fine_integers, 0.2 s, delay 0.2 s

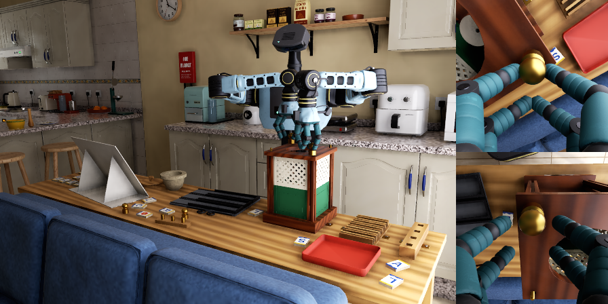R 364 53 304, 0 -1 -100, 23 97 -1, 40, tips 19 -28 131, 19 28 131, -19 27 131, -19 -27 131. L 550 159 300, 0 1 -100, 76 65 0, 18, tips 19 18 131, 19 -17 130, -19 -6 127, -19 6 127. Base. Camera 1861 416 556, -90 -38 -20, -38 92 -2
36388,5284,30448,-3641,-31190,83,3953,1878,-2799,13076,1857,2774,13099,-1857,2699,13079,-1857,-2723,13113,54981,15921,29995,-13215,-28484,-86,1844,1866,1771,13066,1857,-1693,13043,-1857,-568,12664,-1857,556,12672,0,0,0

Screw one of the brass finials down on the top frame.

36413,5316,30420,-3640,-31187,91,1756,1878,-1643,13107,1857,1631,13119,-1857,1593,13099,-1857,-1830,13133,52966,15576,29816,-25689,-18166,29,427,1868,1270,12916,1857,-944,12743,-1857,-218,12514,-1857,206,12522,22,-6,3
